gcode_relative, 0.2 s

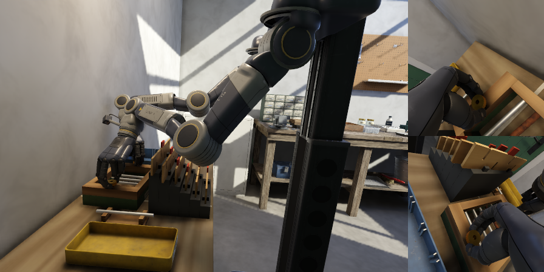R 536 -26 79, 0 0 -100, -62 78 0, 21, tips 15 29 124, 23 65 125, 6 64 125, -10 42 56, -22 42 51. L 532 175 79, 1 0 -100, -20 -98 0, 22, tips 14 -27 124, 23 -64 125, 6 -64 125, -10 -43 56, -22 -41 51. Base. Camera 209 765 369, 9 -97 -21, -99 -10 7

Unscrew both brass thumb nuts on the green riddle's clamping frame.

T1 G91 G1 X0.0 Y0.0 Z0.0 A0.0 B0.0 C0.9 S6.2
T2 G91 G1 X-0.1 Y-0.5 Z0.0 A0.0 B0.0 C0.9 S7.1
